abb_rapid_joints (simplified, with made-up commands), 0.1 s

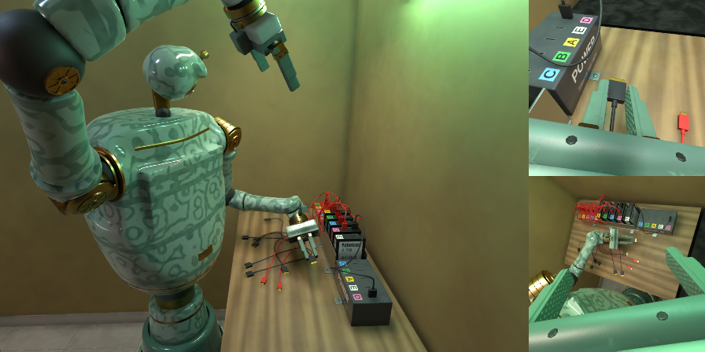R joints 145 25 -87 86 -65 89 -5, 367 21 691, 11 62 -78, 80 -52 -29, 110. L joints -19 19 19 111 104 -73 113, 366 273 104, 60 -67 -44, -79 -57 -21, 21. Torso joints 364. Base. Camera 645 -542 700, -46 82 -34, 88 48 -2
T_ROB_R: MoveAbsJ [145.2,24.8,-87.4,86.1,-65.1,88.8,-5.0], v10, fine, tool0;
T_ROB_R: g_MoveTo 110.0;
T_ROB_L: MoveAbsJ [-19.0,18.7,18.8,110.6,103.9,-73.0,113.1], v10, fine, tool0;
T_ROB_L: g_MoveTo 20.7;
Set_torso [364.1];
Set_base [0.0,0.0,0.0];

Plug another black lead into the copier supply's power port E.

T_ROB_R: MoveAbsJ [145.3,24.8,-87.3,86.1,-65.0,88.8,-5.0], v10, fine, tool0;
T_ROB_L: MoveAbsJ [-13.8,21.8,16.6,110.5,104.7,-75.9,110.5], v300, fine, tool0;
T_ROB_L: g_MoveTo 0.0;
Set_base [-0.1,0.0,0.0];
